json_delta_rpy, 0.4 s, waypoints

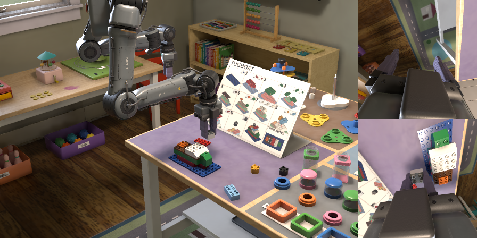R 305 -230 103, 1 0 -100, -90 -43 -1, 31. L 233 315 139, 0 0 -100, 0 -100 0, 94. Base. Camera -49 -1820 952, 14 89 -44, 99 -17 -3

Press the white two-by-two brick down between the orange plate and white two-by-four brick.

{"right": {"position": {"x": -76.2, "y": -6.1, "z": -4.7}, "rotation": {"roll": -0.2, "pitch": 0.5, "yaw": 5.8}, "grip": 0.00}, "left": {"position": {"x": -0.1, "y": 0.0, "z": -0.1}, "rotation": {"roll": 0.1, "pitch": 0.0, "yaw": 0.0}}}
